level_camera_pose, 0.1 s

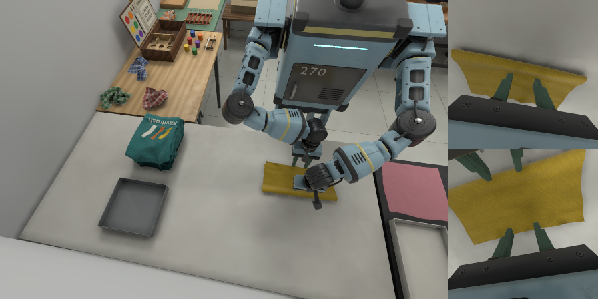R 307 875 444, -5 98 -18, -98 -2 19, 42. L 296 877 331, 2 99 17, -99 -1 17, 42. Base. Camera 1741, -3 86 52, 100 3 0
R577719361495598482402498519042 L574719333502599517401499517042 B500500500

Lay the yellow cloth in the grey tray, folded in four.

R577724361495598482402499519042 L574724333502599516401499517042
